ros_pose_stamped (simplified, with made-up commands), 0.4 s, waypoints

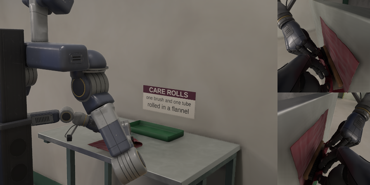R 455 -70 48, 89 0 -46, 2 100 3, 10, tips 16 35 124, 24 62 125, 6 58 125, -10 40 62, -21 39 56. L 455 52 47, 89 -1 -46, -1 100 -3, 15, tips 15 -34 123, 23 -63 125, 6 -63 125, -10 -40 61, -22 -40 56. Base. Camera -655 -1017 521, 77 62 -17, 63 -78 2
right_pose: {position: {x: 0.4549, y: -0.0704, z: 0.0479}, orientation: {x: 0.016, y: 0.853, z: 0.008, w: 0.521}}
right_gripper: {position: 0.0100}
right_thumb: {thumb_x: 0.0159, thumb_y: 0.0350, thumb_z: 0.1236}
right_index: {index_x: 0.0237, index_y: 0.0623, index_z: 0.1253}
right_middle: {middle_x: 0.0065, middle_y: 0.0578, middle_z: 0.1248}
right_ring: {ring_x: -0.0098, ring_y: 0.0401, ring_z: 0.0617}
right_little: {little_x: -0.0213, little_y: 0.0388, little_z: 0.0558}
left_pose: {position: {x: 0.4549, y: 0.0518, z: 0.0471}, orientation: {x: -0.011, y: 0.854, z: -0.010, w: 0.520}}
left_gripper: {position: 0.0147}
left_thumb: {thumb_x: 0.0150, thumb_y: -0.0336, thumb_z: 0.1233}
left_index: {index_x: 0.0234, index_y: -0.0634, index_z: 0.1250}
left_middle: {middle_x: 0.0061, middle_y: -0.0632, middle_z: 0.1248}
left_ring: {ring_x: -0.0099, ring_y: -0.0404, ring_z: 0.0613}
left_little: {little_x: -0.0215, little_y: -0.0399, little_z: 0.0558}
base: {forward: 0.0000, left: 0.0000, turn_left: 0.000}

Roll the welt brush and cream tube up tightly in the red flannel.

right_pose: {position: {x: 0.4068, y: -0.0791, z: 0.0551}, orientation: {x: 0.018, y: 0.950, z: 0.006, w: 0.312}}
right_gripper: {position: 0.0261}
right_thumb: {thumb_x: 0.0152, thumb_y: 0.0261, thumb_z: 0.1242}
right_index: {index_x: 0.0241, index_y: 0.0672, index_z: 0.1252}
right_middle: {middle_x: 0.0064, middle_y: 0.0672, middle_z: 0.1253}
right_ring: {ring_x: -0.0098, ring_y: 0.0400, ring_z: 0.0657}
right_little: {little_x: -0.0208, little_y: 0.0394, little_z: 0.0591}
left_pose: {position: {x: 0.4068, y: 0.0606, z: 0.0543}, orientation: {x: -0.014, y: 0.950, z: -0.008, w: 0.312}}
left_gripper: {position: 0.0267}
left_thumb: {thumb_x: 0.0148, thumb_y: -0.0266, thumb_z: 0.1244}
left_index: {index_x: 0.0234, index_y: -0.0674, index_z: 0.1253}
left_middle: {middle_x: 0.0061, middle_y: -0.0674, middle_z: 0.1255}
left_ring: {ring_x: -0.0102, ring_y: -0.0399, ring_z: 0.0663}
left_little: {little_x: -0.0211, little_y: -0.0393, little_z: 0.0594}
base: {forward: -0.0002, left: 0.0000, turn_left: 0.000}
